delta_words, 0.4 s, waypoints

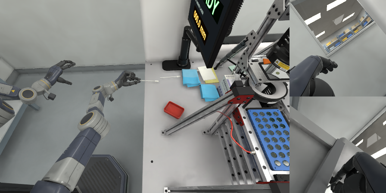R -89 663 568, 100 5 -6, 6 1 100, 0, tips 15 39 124, 16 54 126, 6 43 71, -10 40 63, -21 39 57. L -467 579 570, 32 71 63, -31 71 -64, 96, tips 15 12 123, 21 -106 124, 4 -106 125, -13 -107 122, -28 -104 102. Camera 666, -6 83 56, 100 8 0

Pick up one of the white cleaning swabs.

R up 5 away 1 tipaway 0t501508498i501492497m500500495r500501496l500501497 L right 0
